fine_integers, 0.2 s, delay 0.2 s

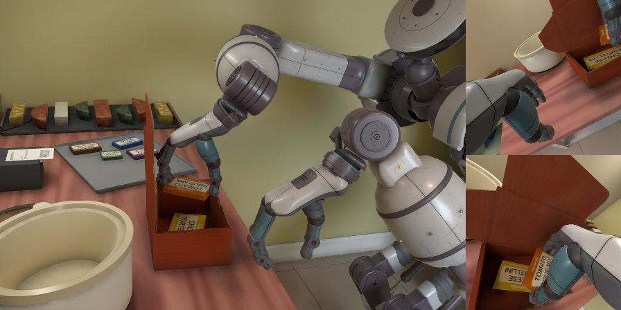R 825 158 131, -1 -1 -100, 79 -61 0, 94, tips 21 2 153, 30 115 155, 6 116 154. L 713 439 118, 0 0 -100, -100 0 0, 58, tips 21 -19 153, 30 -97 154, 6 -97 155. Base. Camera 1052 1158 613, -28 -88 -37, -96 28 5
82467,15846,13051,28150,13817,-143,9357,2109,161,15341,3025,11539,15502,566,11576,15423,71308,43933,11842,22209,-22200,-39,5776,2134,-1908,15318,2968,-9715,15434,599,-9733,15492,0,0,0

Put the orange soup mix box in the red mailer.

82868,16988,13180,28362,13309,-20,7882,2124,1064,15414,3017,11036,15565,569,11207,15423,71247,43816,11962,22211,-22210,-7,5777,2111,-1917,15308,2964,-9723,15431,597,-9651,15430,4,-2,-2
